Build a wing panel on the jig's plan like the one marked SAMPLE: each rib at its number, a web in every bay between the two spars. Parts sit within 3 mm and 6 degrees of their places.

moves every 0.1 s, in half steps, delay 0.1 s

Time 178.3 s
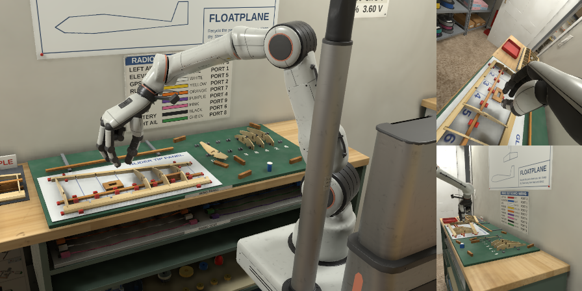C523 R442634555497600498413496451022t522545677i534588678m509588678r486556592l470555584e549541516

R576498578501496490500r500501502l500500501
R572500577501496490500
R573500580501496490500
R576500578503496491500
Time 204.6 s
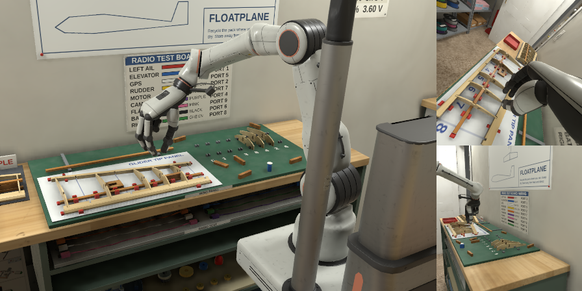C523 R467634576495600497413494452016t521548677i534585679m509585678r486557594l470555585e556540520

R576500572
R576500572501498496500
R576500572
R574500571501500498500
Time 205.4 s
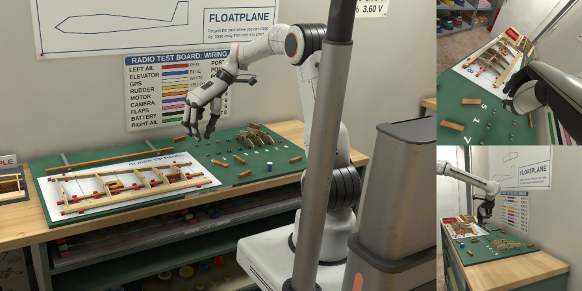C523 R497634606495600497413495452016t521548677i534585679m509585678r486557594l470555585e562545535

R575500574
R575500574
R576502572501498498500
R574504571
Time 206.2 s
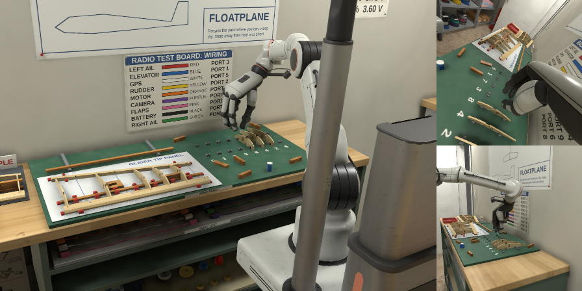C523 R528637636496600497413495451016t521548677i534585679m509585678r486557594l470555585e570561557

R521526518
R507516505
hold
hold
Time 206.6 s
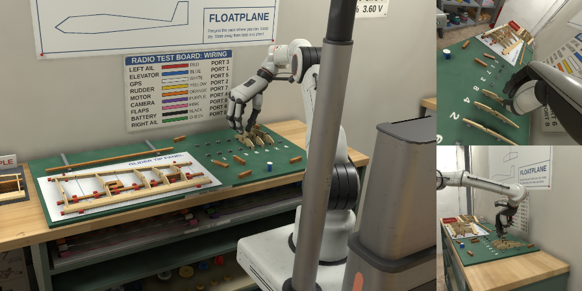C523 R531641639496600498413495451016t521548677i534585679m509585678r486557594l470555585e571563560

hold
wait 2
R499498497
hold
hold
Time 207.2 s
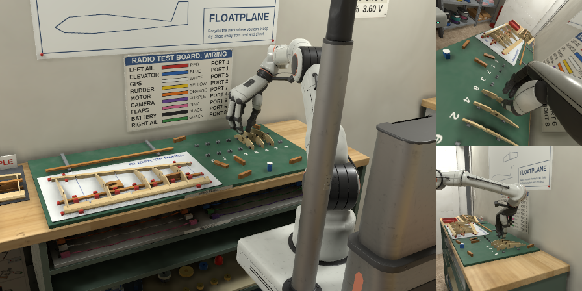C523 R531641639496600498413496451016t521548677i534585679m509585678r486557594l470555585e570563559

hold
R500514500
R500528500501502498500
R500532500
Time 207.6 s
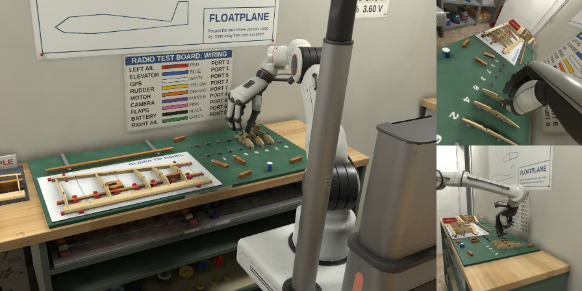C523 R531644639497600498413496452016t521548677i534585679m509585678r486557594l470555585e570563560

R501526498
R501514498
R501504498
hold
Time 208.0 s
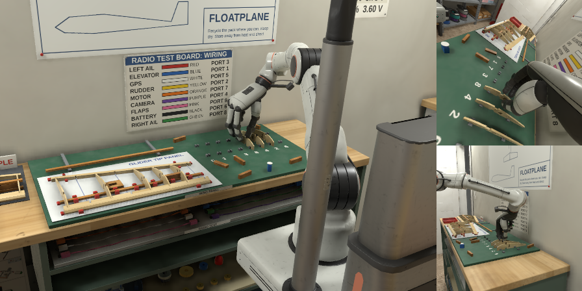C523 R531648639497600498412497452016t521548677i534585679m509585678r486557594l470555585e570564561

hold
Rt500504500i500495500m500496500
Rt500507500i500493500m500494500
Ri500493499
Rt500506499i500492499m500494499
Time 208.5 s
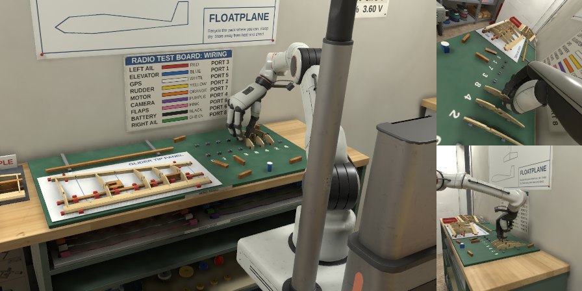C523 R531648639497600498412497452003t521554677i534578678m509579678r486557594l470555585e570564561

Rt500506499m500494499
Rt500503499i499499499m500499499
Rt501506498i499499499m499499499r500500497l500501497
R501494498r500500496l501500496
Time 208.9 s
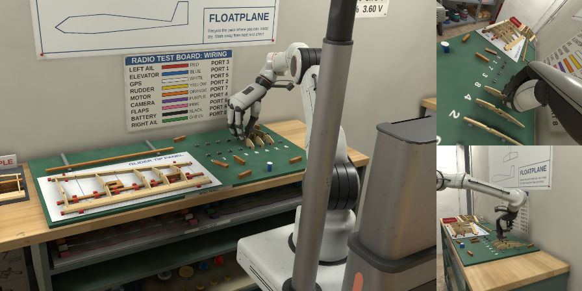C523 R531648639497600498412497452000t521555677i534577678m509577678r486557593l470556584e570564561

R501490498t501506498i499496499m500497499r500500496l501500496
R501486498r500500496l501501496
R501484498r500500496l500501496
R501482498
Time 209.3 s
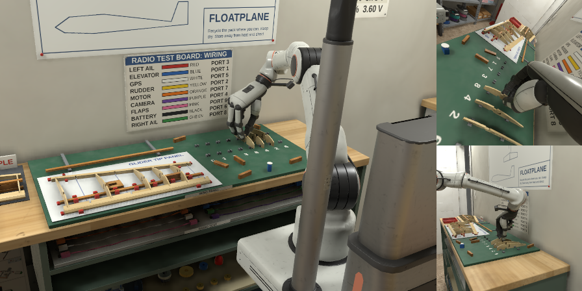C523 R531645639497600498412497452000t521556676i533576678m509577678r486557588l470557579e570563560

R501482498r500501497l500501497
R501486498
hold
Rr500502499
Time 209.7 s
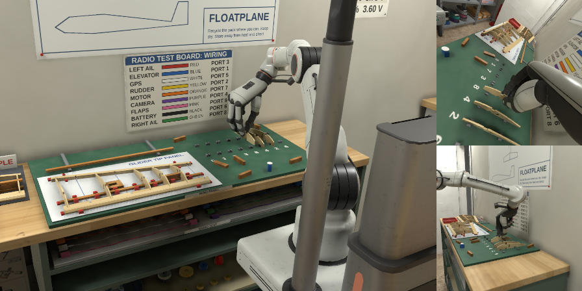C523 R531643639497600498412497452000t521556676i533576678m509577678r486558584l470558576e570563560

hold
R501496498
R498482495
R493466485
R476458460
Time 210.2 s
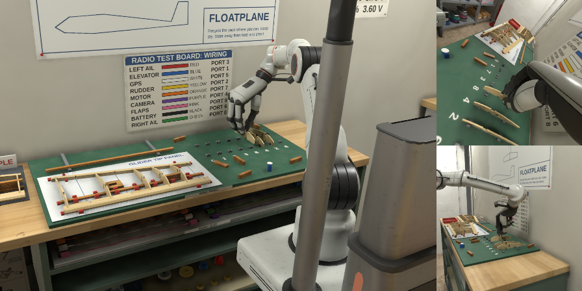C523 R530640638497600498412497452000t521556676i533576678m509577678r486559584l470558576e570561558

R460462435
R451474419499500502500
R449486412497502501500
R447494411
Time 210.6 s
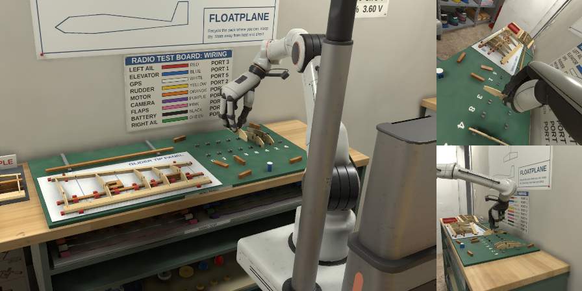C523 R519634620497600498412496453000t521556676i533576678m509577678r486559584l470558576e568550544

R445496410
R447498411
R447498411497502503500
R447498411
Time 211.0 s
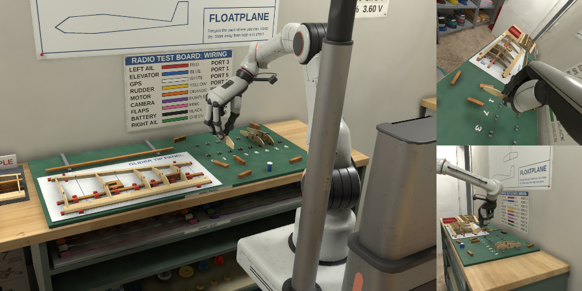C523 R508634603497600498412496453000t521556676i533576678m509577678r486559584l470558576e566542530

R447498411
R448500409499500504500
R447502411
R451510417
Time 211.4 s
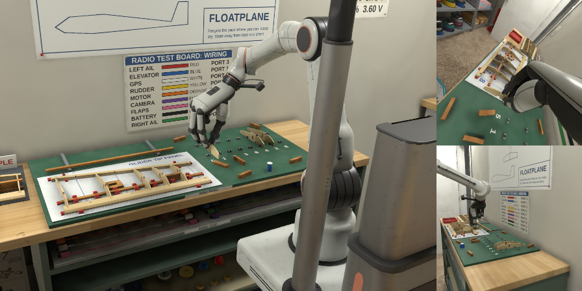C523 R496635583496600497412495453000t521556676i533576678m509577678r486559584l470558576e566537517

R458518428
R471524449
R486524474t500505499
R495516490
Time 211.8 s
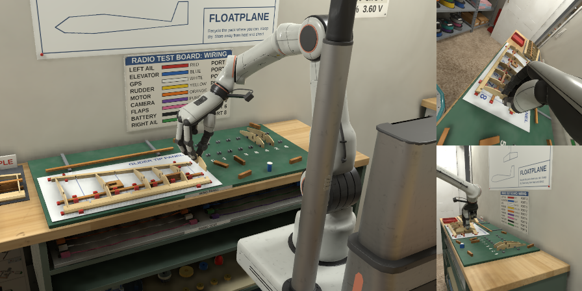C523 R489640572496600497412495453000t521556677i533576678m509577678r486559584l470558576e566536512

hold
R502498501499502502500
hold
R503500499
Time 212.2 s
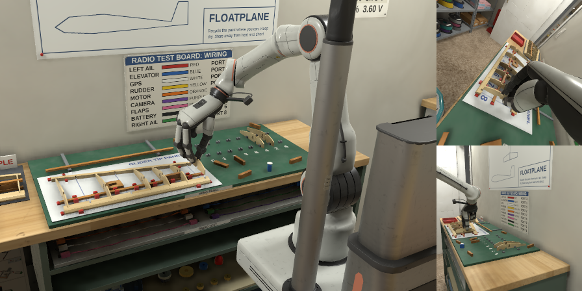C523 R489640572495600497411494454000t521556677i533576678m509577678r486559584l470558576e566536512

R503504499498498499500
R503506497
R503508499499500497500
R501508498
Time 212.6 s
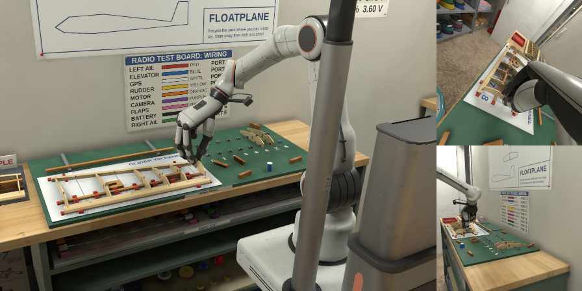C523 R489642571496600496412494454000t521556677i533576678m509577678r486559584l470558576e565536514

R501510498
R503510497
R503508499
R503508499
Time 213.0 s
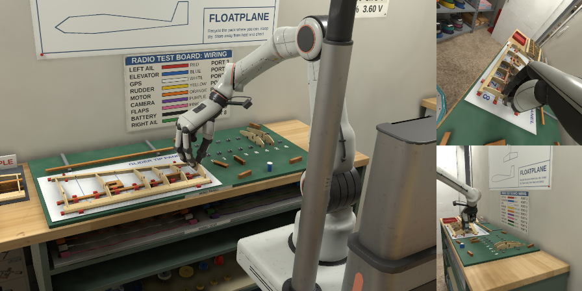C523 R489644571496600496412495454000t521556677i533576678m509577678r486559584l470558576e565536514

R503508499
R503508499
R503508499
R503510499
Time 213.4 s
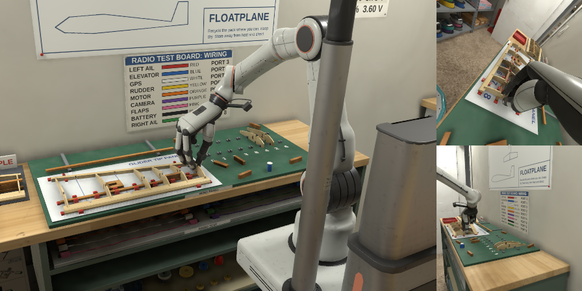C523 R489646571496600495412495454000t521556677i533576678m509577678r486559584l470558576e564537515

hold
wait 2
R501498498t500504499i500498499
Rt500502500i500499500m500499500
R501496498t500499500i500501500m500501500
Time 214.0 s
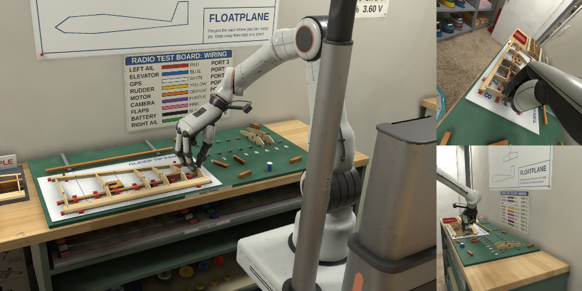C523 R489647571496600496412495454001t521555677i534576678m509577678r486559584l470558576e564537515

R503494499t500499500i500501500
R502490501t500498500i500502500m500502500
R502484501t500498500i500503500m500503500
R503468503t500495500i500506500m500505500r500500501l500500501
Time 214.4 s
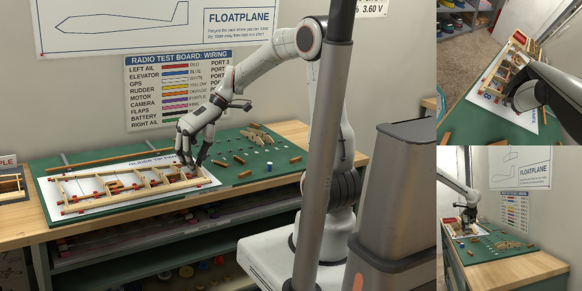C523 R489645571496600496412495454004t521553677i534578678m509579678r486559584l470558576e565536515

R509454512t500495500i500506500m500505500r500499503l501498503
R528454535r499501505l500498506
R546464561r499501505l500499506
R555478577500498500500r500500503l500500505
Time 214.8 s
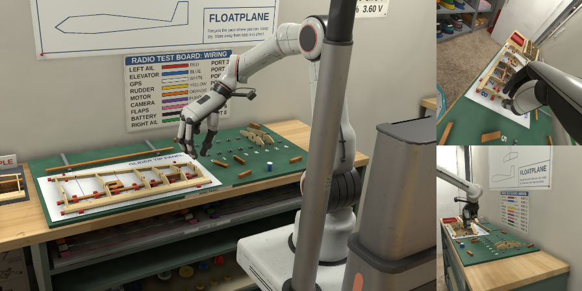C523 R494636578496600496411494454014t521548677i534584678m509584678r486560589l469556581e566536515

R559488585r500500502
R559498583r500499502
R561500584501500498500r500499502l501500501
R559500583503498499500
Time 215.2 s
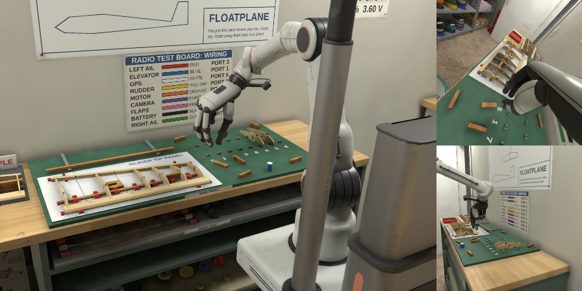C523 R509634599495600496412494453015t521548677i534584678m509584678r486558592l470556584e567540526

R559500583r500499502
R559502583
R561502584503500499500r500499501
R559500583
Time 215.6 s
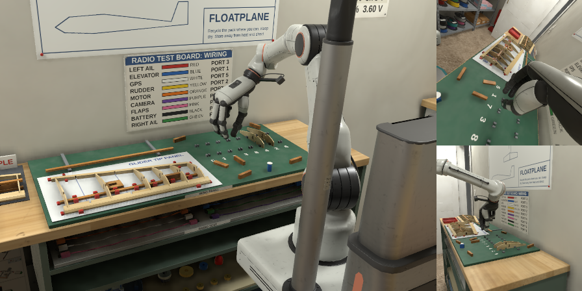C523 R522634617495600497412494452015t521548677i534584678m509584678r486557594l470556584e568546539

R561500584503498499500
R559504583
R558506580503500497500
R555514577503500497500
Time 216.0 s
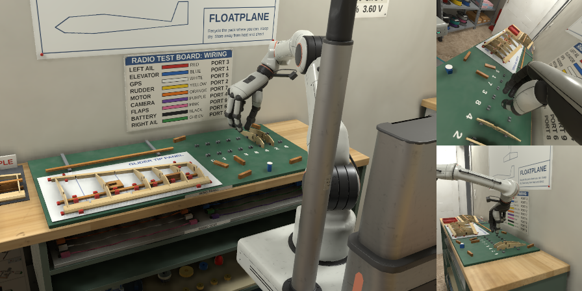C523 R533635633495600498413495452015t521548677i534584678m509584678r486557594l470556584e572557554

R548522566
R533528544
R516524521
R504514506
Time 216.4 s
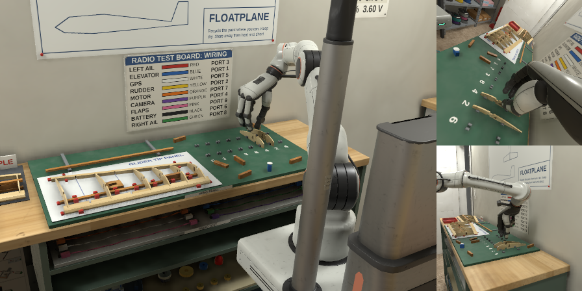C523 R540640644496600498413495452015t521548677i534584678m509584678r486557594l470556584e574567563

hold
hold
hold
R501508503
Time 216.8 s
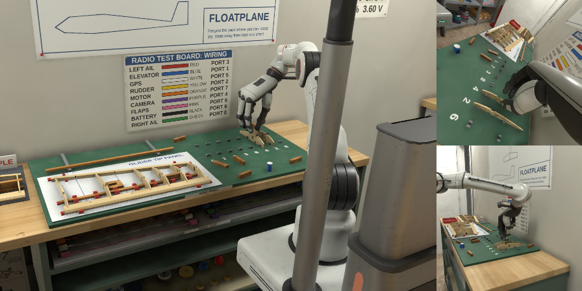C523 R541641644496600498413496452015t521548677i534584678m509584678r486557594l470556584e574567563

R501516504
R501522503501500498500
R501522498
R499520496503500499500
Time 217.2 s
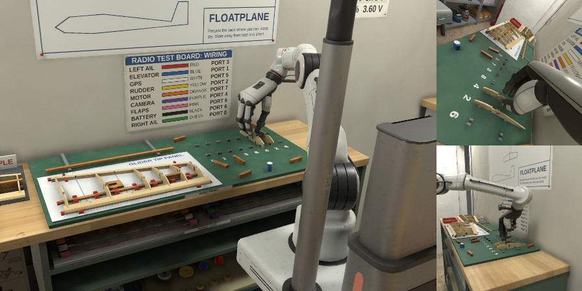C523 R541645645497600499413497452015t521548677i534584678m509584678r486557594l470556584e574568564

R499516497
R501508498
hold
hold
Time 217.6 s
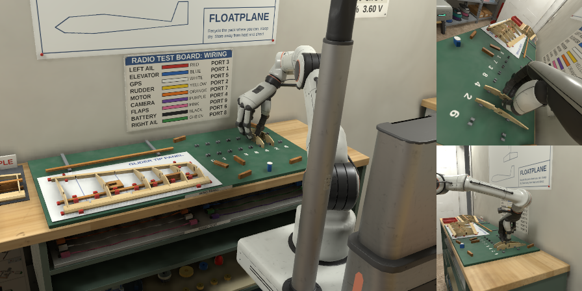C523 R541648645497600499413497451015t521548677i534584678m509584678r486557594l470556584e574568564

hold
Rt501505500i500497500m499497500
Rt501507500i500494500m499495500
Rm500495500
Rt500506500i500494500m500495500
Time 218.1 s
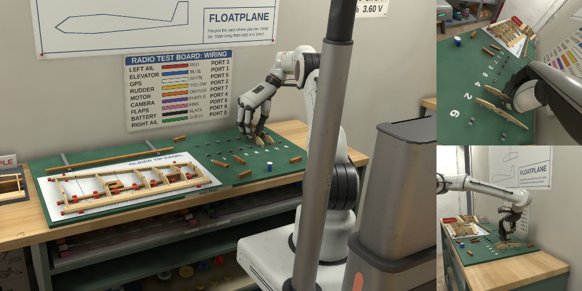C523 R541648645497600499413497451004t522554677i534580678m509580678r486557594l470556584e574568564

Rt500506500i500494500m500495500
Rt500502500m500494500
Rt500505498i499498499m500499499r500500499l500500499
R501496498t500507497i499498498m500499498r500500496l500500496
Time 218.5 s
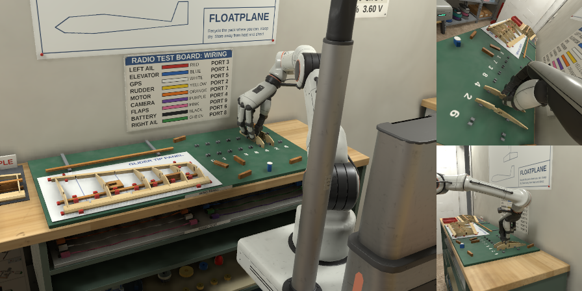C523 R541648645497600499413497451000t521555678i534576679m509577678r486557593l470556584e574568564

R501492498
R501486498r500500496l501501496
R501484498t501505498r500500496l501501497
R499482497
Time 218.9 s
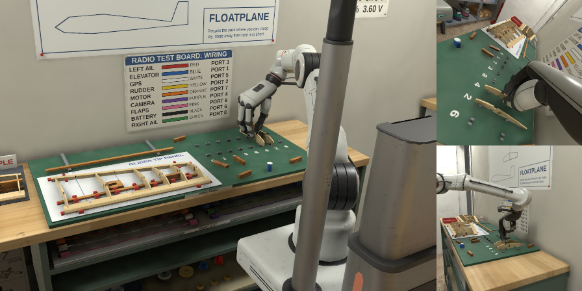C523 R541646645497600500413497451000t521557677i534577678m509578678r486557588l470557579e574568564

R499480497r500501497l500501497
hold
R501496498r500502498
hold
